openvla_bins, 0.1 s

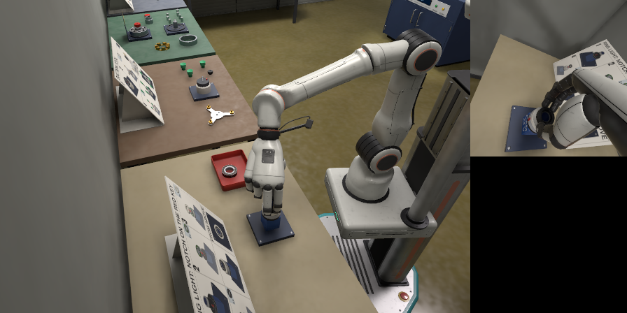R 112 131 1007, 4 74 67, -13 67 -73, 35, tips 24 40 176, 34 96 178, 9 98 177, -15 61 80, -31 59 72. Base. Camera 904, -2 -74 -67

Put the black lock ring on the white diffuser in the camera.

128 128 128 130 148 147 38 128 128 128 128 128 128 128 128 128 128 128 128 128 128 128 128 128 128
